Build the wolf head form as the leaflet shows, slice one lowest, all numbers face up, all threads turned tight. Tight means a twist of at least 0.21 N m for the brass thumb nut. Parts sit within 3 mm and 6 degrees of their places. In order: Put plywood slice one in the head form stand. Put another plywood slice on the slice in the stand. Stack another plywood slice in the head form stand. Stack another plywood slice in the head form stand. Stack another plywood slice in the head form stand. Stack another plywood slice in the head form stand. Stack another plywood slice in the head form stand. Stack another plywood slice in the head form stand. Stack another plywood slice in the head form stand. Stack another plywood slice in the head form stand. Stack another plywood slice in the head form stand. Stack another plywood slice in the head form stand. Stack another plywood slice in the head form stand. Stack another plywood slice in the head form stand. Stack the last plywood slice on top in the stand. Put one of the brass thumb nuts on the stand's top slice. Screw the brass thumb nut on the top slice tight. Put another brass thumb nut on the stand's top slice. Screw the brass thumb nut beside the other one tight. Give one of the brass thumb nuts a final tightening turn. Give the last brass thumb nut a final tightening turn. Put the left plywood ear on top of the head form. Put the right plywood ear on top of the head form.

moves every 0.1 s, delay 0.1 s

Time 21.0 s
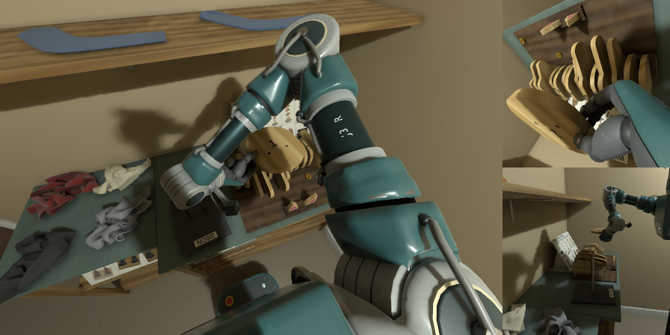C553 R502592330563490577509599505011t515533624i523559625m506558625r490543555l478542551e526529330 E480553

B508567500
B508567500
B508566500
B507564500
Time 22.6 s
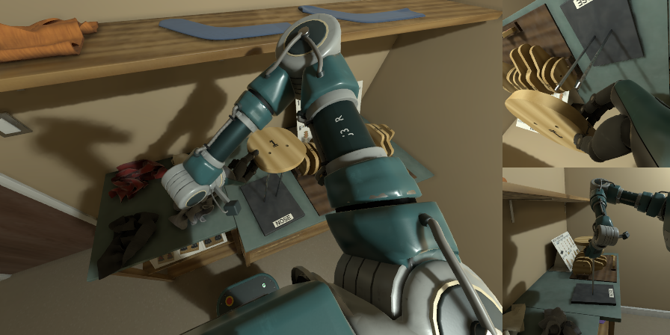C553 R502592331563490577509599505011t514533624i523559625m506559625r490543555l478542551e524529329 E480553

R502510500500501501500e496499499
R501520501500502503500e494500499
R501523501500503503500e496505501
R502522501500502502500
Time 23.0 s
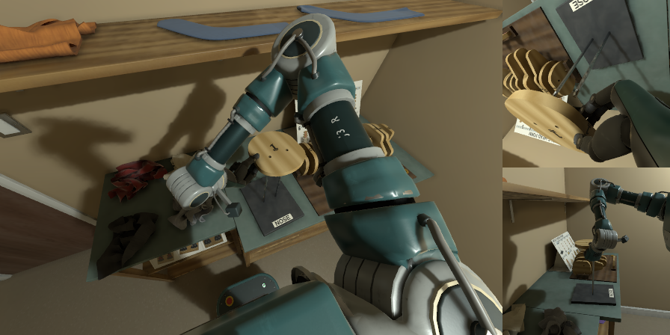C553 R503598331565492575506600505011t515533624i523559625m506559625r490543555l478542551e522529329 E480553

R502518500500501501500
R501514499500501501500
R500507499
hold
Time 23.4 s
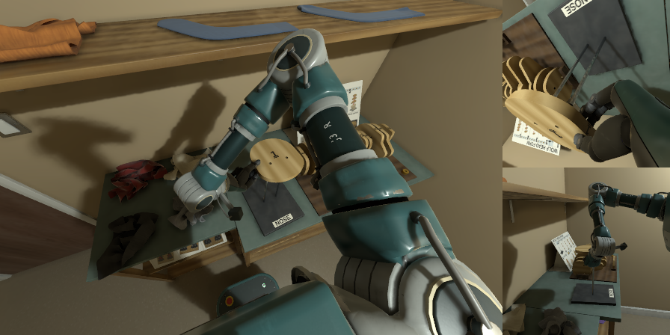C553 R504606332567494574504600504011t515533624i523559625m506559625r490543555l478542551e521533330 E480553

hold
hold
hold
R500499499
hold
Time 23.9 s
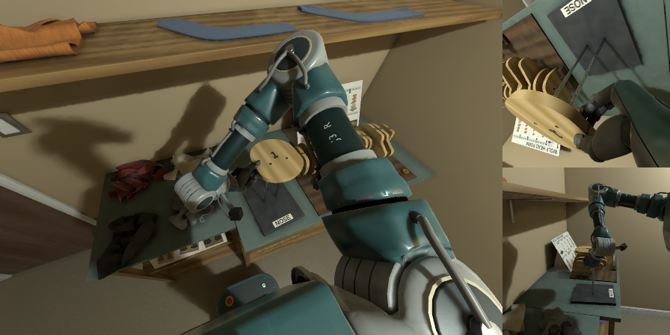C553 R504606332567494574504600504011t515533624i523559625m506559625r490543555l478542551e521534330 E480553

R500499499
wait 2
R498502498
R497504497500499499500
R497506497
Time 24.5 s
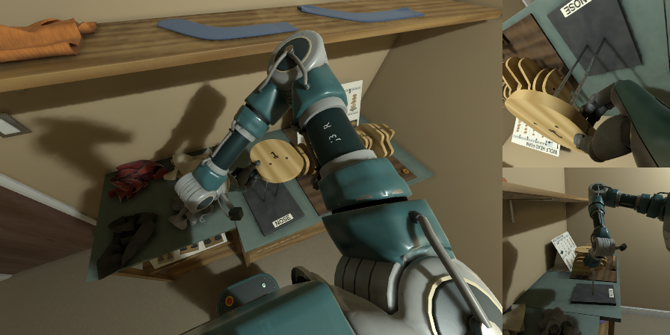C553 R504606332567494574504600504011t515533624i523559625m506559625r490543555l478542551e521534330 E480553

R498507498
hold
hold
hold
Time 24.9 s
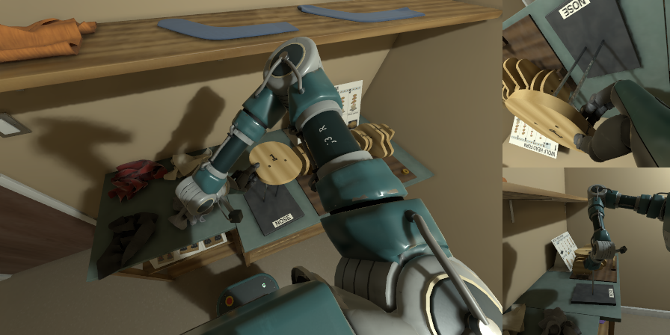C553 R503609332566494575505600504011t515533624i523559625m506559625r490543555l478542551e520536330 E480553

hold
R499503499500501501500
R499520499499501507500
R499538499498500514500
R500546499497500517500
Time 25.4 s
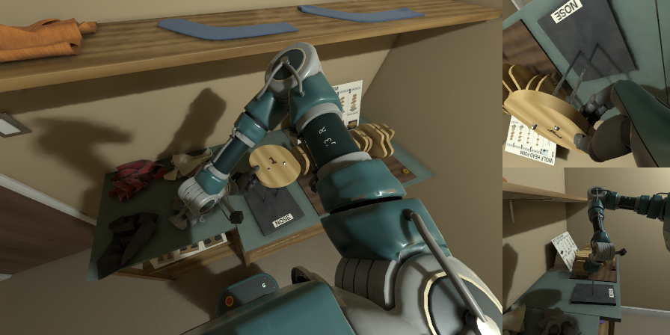C553 R503615332567500574497600503011t514533624i523559625m506559625r490543555l478542551e521538331 E480553

R500548498496500518500
R500548498497499515500t504519493m499491496e512525503
R499548498498499511500
R498544498499499506500e511539500
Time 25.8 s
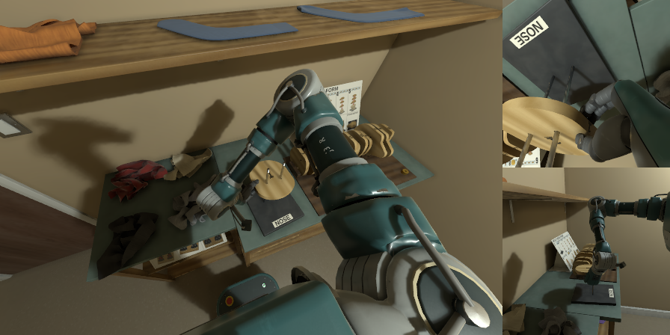C553 R503634332565517574476597499011t513534624i523559625m506561626r490543555l478542551e526549332 E480553

R498540498e515546498
R499536499500500501500e511540496
R499534499e508536494
R499531498t506518494m500489495e508532493
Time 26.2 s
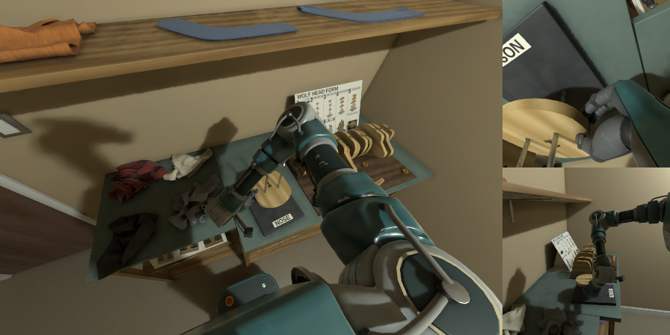C553 R503653332565521574471596498011t513534624i524559625m506561626r490543555l478542551e530567331 E480553

R499525498499499501500t505514495i499492497m500491496e506523494
R498514498498499502500t501505499i500497499m500497499
R497505497497500504500t499500500i500501500m499501500
R496500497496500505500t499499500m499501500
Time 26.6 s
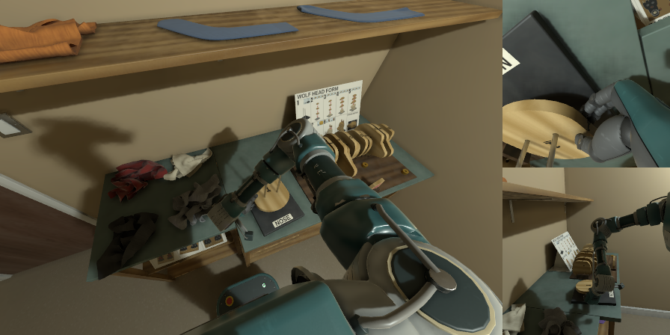C553 R503663331564523573470595496012t513533624i524559625m506562627r490543555l478542551e532577329 E480553

R496499497495500504500t500501500
R497499498495500504500t500500499
R497500498495500504500t500497500i500503500m500503500
R497500498496500504500t500497499m500503499
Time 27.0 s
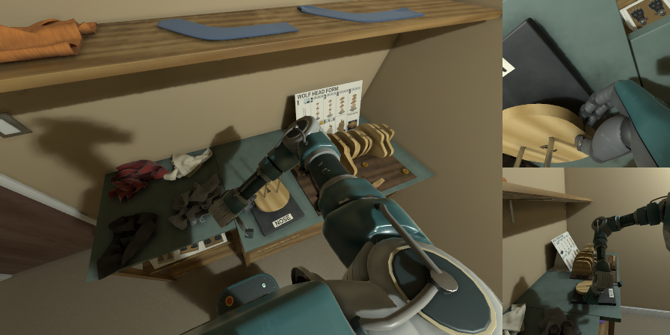C553 R501663331562532571464593490015t512532624i524560625m506564627r490543555l478542551e535576330 E480553

R497499498496500504500
R497500498496500504500t501500500i500502500m500500499r500499502l501498502
R498501498495500504500t502500501r500498506l500498505
R498501498495500504500m501498500r500499504l500498505
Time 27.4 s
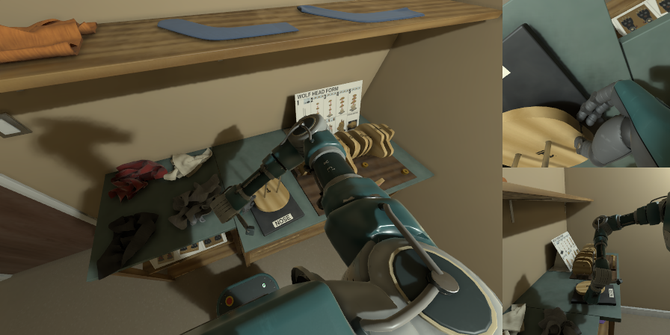C553 R500664330560540569458589484021t513529624i524564626m506566626r490542557l479540552e538574330 E480553

R497501498496500504500r500499502
R497502497496500504500t501500500r500500502
R497502497495500504500i500499500m500499499r500499506l501500504
R498502498495500504500t501505499i499497499m500497499r500500505l501500503
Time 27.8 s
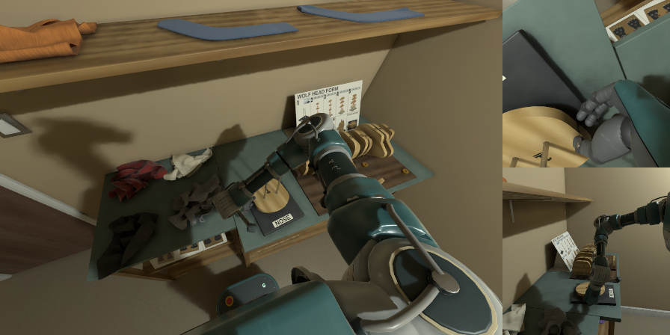C553 R499665330557549566453585478020t514529624i524564626m507564626r490541561l478539556e542574330 E480553

R498501499496500504500t500501500i500499500m500499500r500500503
R498501499496500504500t501504499i500498499m500498499
R499501499496500503500t500499500i500500501m500501500
R500500499497500502500
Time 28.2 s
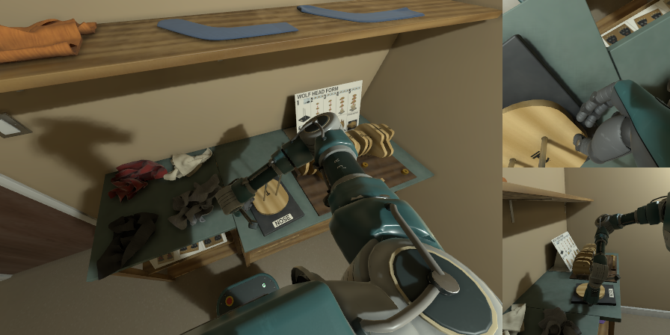C553 R498666329554556563448581472015t515532624i524562625m506562625r490540566l479539559e545573330 E480553

Rt500498501m500501501
hold
R499500499i500500499
R499499499t500498500i500503499m500502500
R495491496t500496500i500505500m500504500
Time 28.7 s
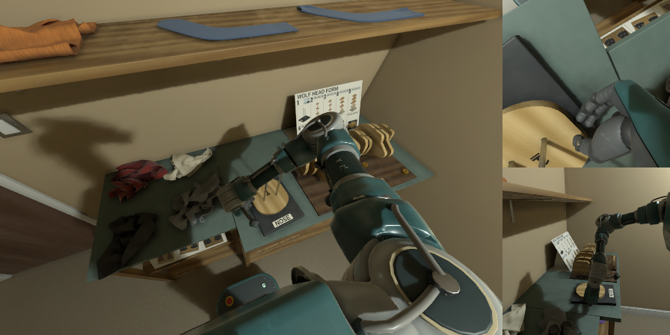C553 R498666329553558562447580471017t515530625i523562625m507563626r490540566l479539559e547572330 E480553

R491480494
R492468495499500502500e502480504
R495459498498501504500
R499451500497502505500
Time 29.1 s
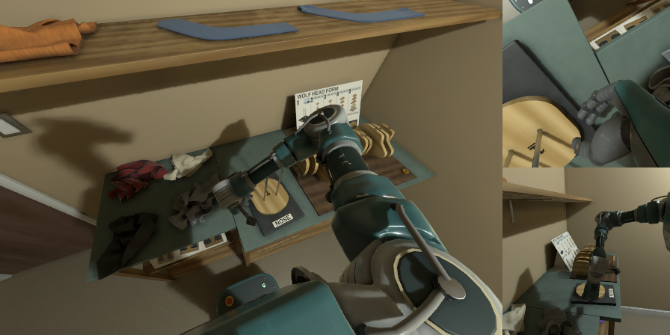C553 R495656328552560561445578470025t515527624i523567626m507567626r490540566l479539559e547568331 E480553

R501447500497502505500
R502445500497502505500
R501445500497501505500
R501445500496501506500
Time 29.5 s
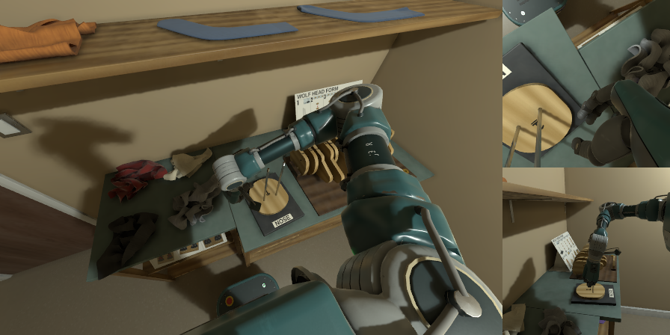C553 R495634328548567557438572468026t515527625i523567626m507567626r490540566l479539559e556555331 E480553

R501445500496502506500e524469491
R503445502496502506500e525470489
R507447504496502506500
R518455511496502508500
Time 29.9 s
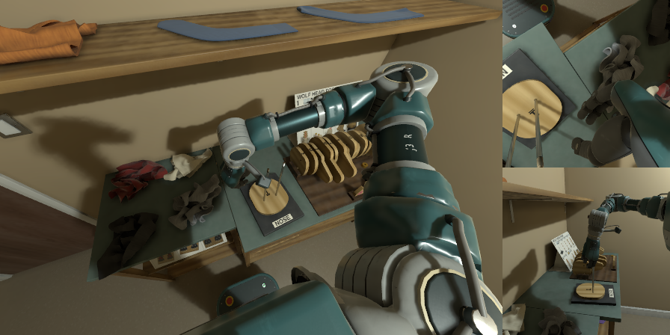C553 R496614329543574553432564465026t515527625i523567626m507567626r490540566l479539559e567543327 E480553

R529465519495503509500
R539478525494503510500
R544488527494503510500
R546493528495502510500
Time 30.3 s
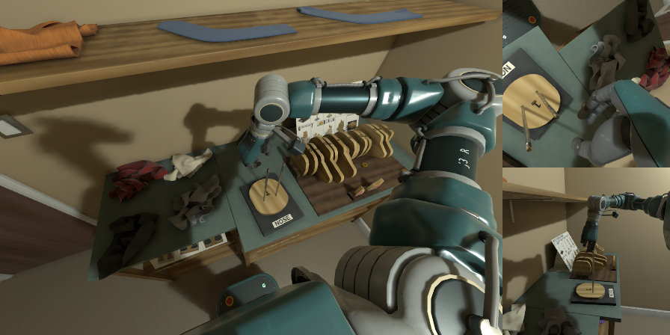C553 R510598337532584544422550463026t515527625i523567626m507567626r490540566l479539559e587541315 E480553

R545495529495502509500
R545497529494502509500
R544500529494502510500t500501500i500499500m500499500
R543508529495503510500
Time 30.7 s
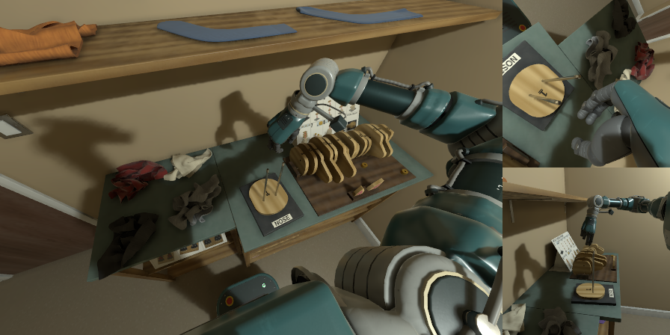C553 R529597350520591536414534462026t515527624i523567626m507567626r490540566l479539559e603547300 E480553

R541517529495503509500
R537526527495502508500
R533533525496501508500
R531537523496502508500
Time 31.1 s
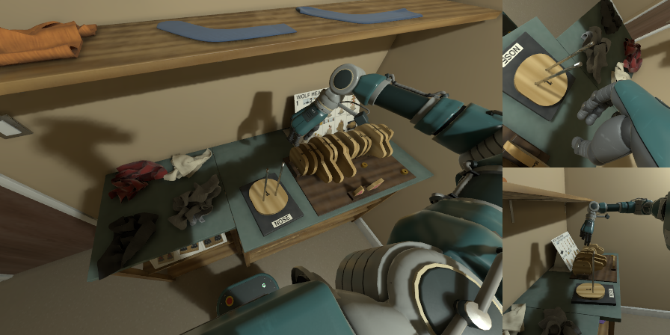C553 R546606362508596528409519463024t515527625i523566626m507566626r490540566l479539559e607550294 E480553

R530537522496502507500
R529536522497502507500
R526533521497501507500e487507518
R522527517498501505500e486506519
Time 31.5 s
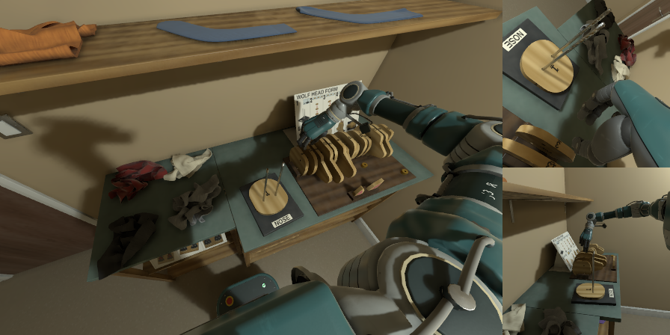C553 R558622372498598522407506465024t515527625i523566626m507566626r490540566l479539559e605554298 E480553

R516519512499501504500
R508510505
hold
R499499498
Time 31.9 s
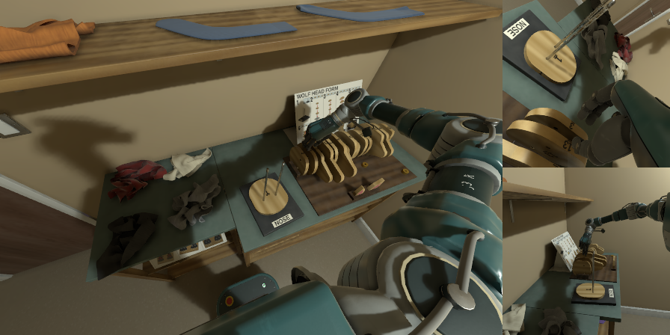C553 R564628377493598520406500465024t515527625i523566626m507566626r490540566l479539559e600555303 E480553

hold
hold
B500494500
B500484500
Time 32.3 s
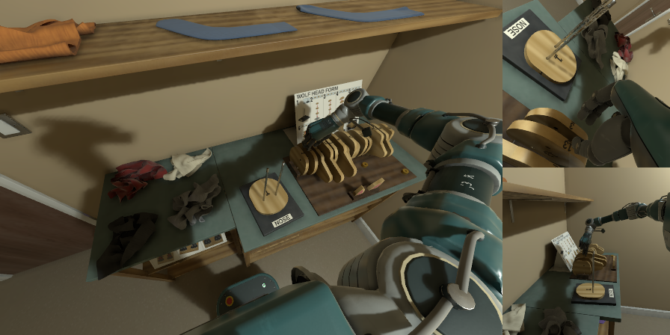C553 R564628377493598520406500465024t515527625i523566626m507566626r490540566l479539559e600555303 E480553

B500474501
B500467501
B499464501
B499466500
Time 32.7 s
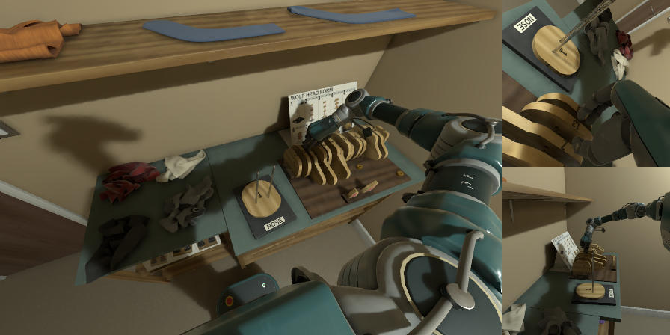C553 R565629377493598520406500465024t515527625i523566626m507566626r490540566l479539559e599555303 E480553

B500472501
B500481501
B500491500
hold
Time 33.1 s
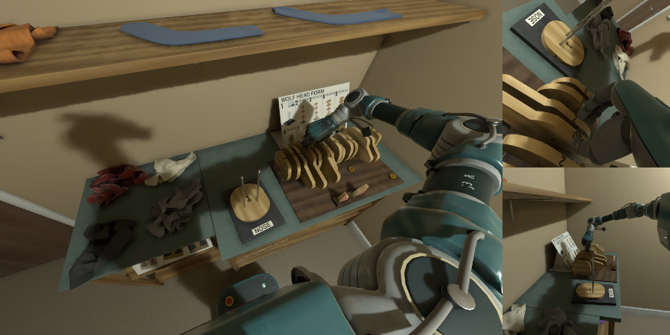C553 R563629377493598520406500465024t515527625i523566626m507566626r490540566l479539559e599555302 E480553

hold
hold
hold
hold
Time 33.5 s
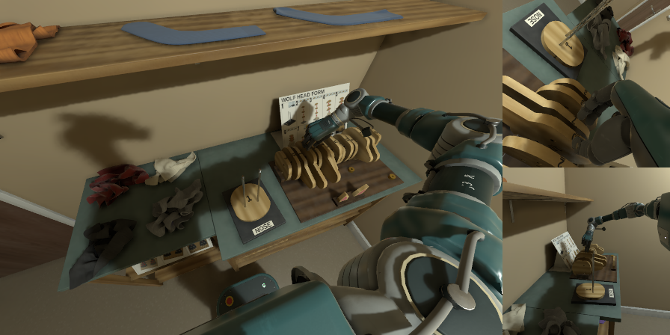C553 R564628377493598520406501465024t515527625i523566626m507566626r490540566l479539559e601555303 E480553

hold
hold
hold
R501503496
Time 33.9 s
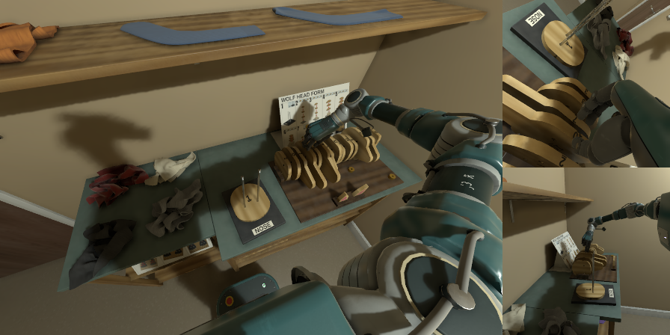C553 R564629377493598520406500465024t515527625i523566626m507566626r490540566l479539559e600555303 E480553

R502508494
R502512495
R500514497
R499515498
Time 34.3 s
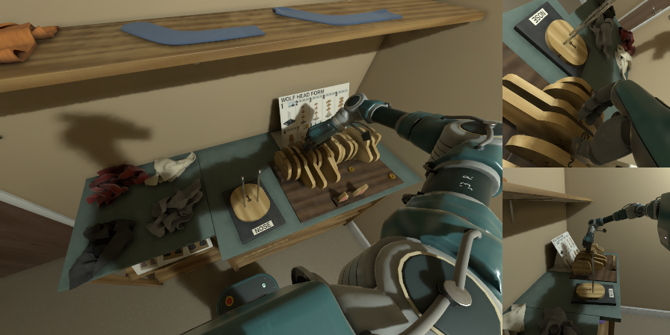C553 R565633376493598520406500465024t515527625i523566626m507566626r490540566l479539559e600556303 E480553

R499513498t500503500i500496500m500497500
R499508499t500505500i500494500m500494500
Rt500505500i500494500
R500500499500500500500t500505500i500494500m500494500
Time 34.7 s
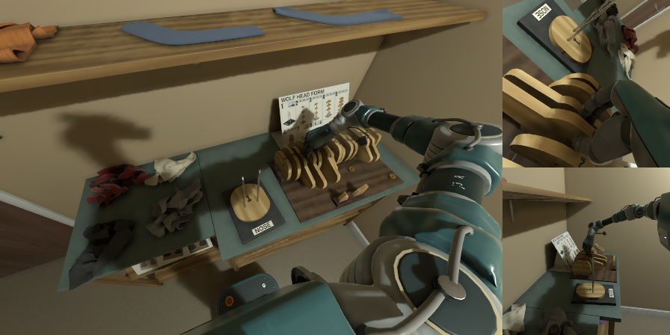C553 R565637376493598520406500465016t515531625i523562626m507562626r490540566l479539559e599558304 E480553

R500500498t500500499i500494500m500494500
Rt500502499i500498499m500499499
Rt501511497i499496498m499497498r500500499
Rt502520494i499494497m499495497r500500497l500500498
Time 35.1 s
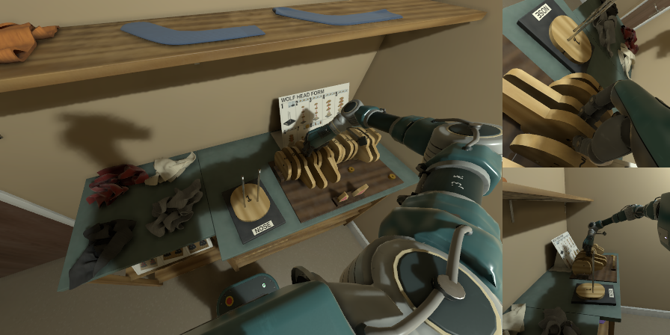C553 R565638376493598520406500465014t515530624i524558626m507559626r490540566l479539559e599558304 E480553

Rt503522493i498490497m499491496l501500497
Ri498489496r500500497
Rr500500497l501501497
hold
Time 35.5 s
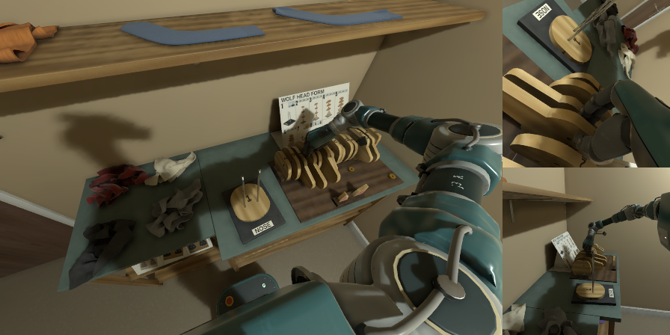C553 R565638376493598520406500465011t515533624i524559626m506559625r491540562l479539556e599558304 E480553

Rr499500497l500500498
Rt502520493l500500498
R499499498r500501497l500500498
hold
Rr500501498l500501499
R500497497
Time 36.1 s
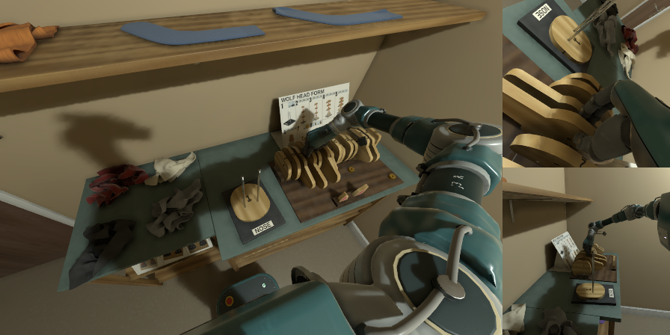C553 R565638376493598520406500465011t515533624i523559626m506559625r490541558l479540553e599558304 E480553

R500493496
R502491491r499501499l500501499
R505493483
R507496477
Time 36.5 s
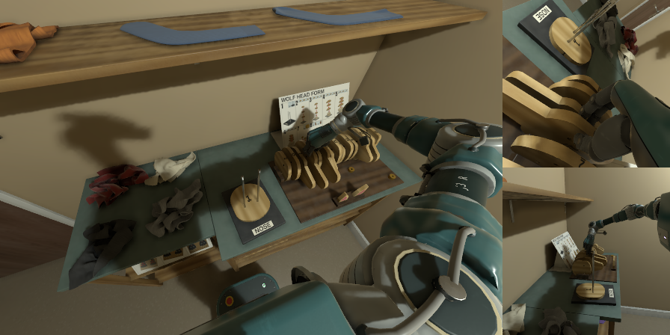C553 R566636374493598520406500465011t515533624i523559626m506559625r490542557l478541552e601557302 E480553

R508498475
R508499474
R508499474
R508498475
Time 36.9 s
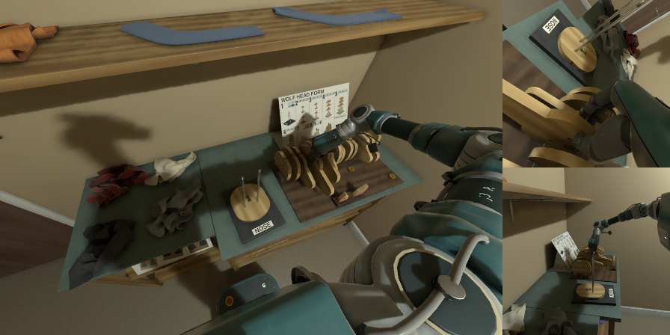C553 R569636364493598520406500465011t515533624i523559626m506559625r490542556l478542551e607556294 E480553

R508498476
R506501480
R503505488
R500506494t501510497i499494498m500495498
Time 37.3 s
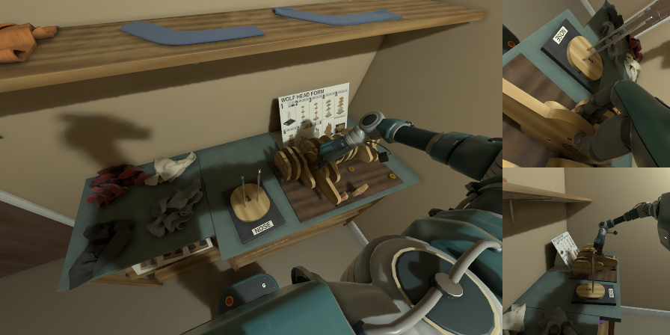C553 R573636355493598520406500465011t515533624i523559626m506559625r490542556l478542551e612554286 E480553

Rt499500500i500499500m500499500
R499500498t500499500i500501500m500501500
Rt500499500i500502500m500502500
Rt500499500i500503500m500503500
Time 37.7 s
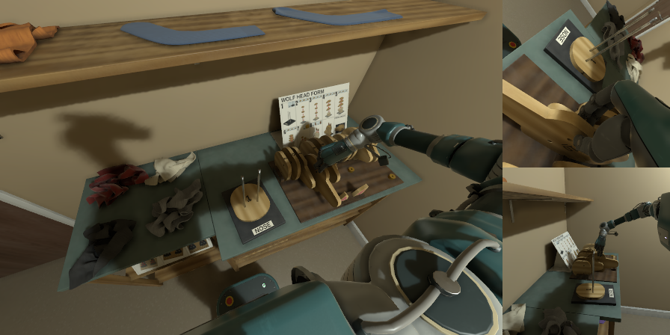C553 R573638354493598520406500465014t514531625i524560626m506560626r490542556l478542551e612554285 E480553

Rt500498500i500503500m500503500
Rt501496500i500505500m500504500r500500503l500500502
Rr500499504l500499503
Rt501499500r501497505l501497504
Rr500499506l501498505
